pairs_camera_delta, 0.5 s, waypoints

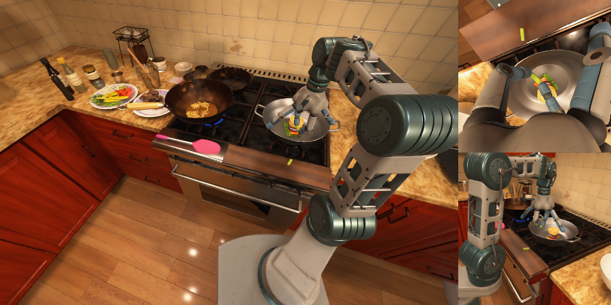R 264 -98 674, -1 64 77, -10 -77 63, 26, tips 0 -21 158, 117 0 143, 0 24 157, -121 0 141. Base. Camera 1529, 0 -63 -78

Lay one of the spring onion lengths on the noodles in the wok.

position x=+40 y=-64 z=+67 rotation rx=+0.4 ry=+0.7 rz=+0.0 grip=-15 thumb thumb_x=+0 thumb_y=+2 thumb_z=-1 index index_x=+0 index_y=+0 index_z=+0 middle middle_x=+0 middle_y=-3 middle_z=-1 ring ring_x=+0 ring_y=+0 ring_z=+0 | base forward=+0 left=+0 turn_left=+0.0
